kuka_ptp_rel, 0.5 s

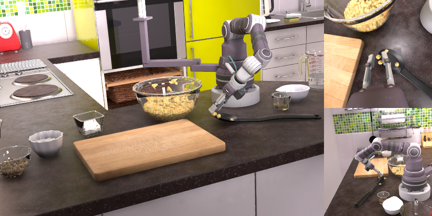R joints -36 72 -17 62 47 73 -86, 267 6 59, -23 -63 -74, -94 34 0, 20. Camera 1561 387 480, -88 -38 -29, -38 92 -7

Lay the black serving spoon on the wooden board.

PTP_REL {A1 1.08, A2 2.09, A3 1.02, A4 -1.05, A5 -0.76, A6 -1.41, A7 1.24}
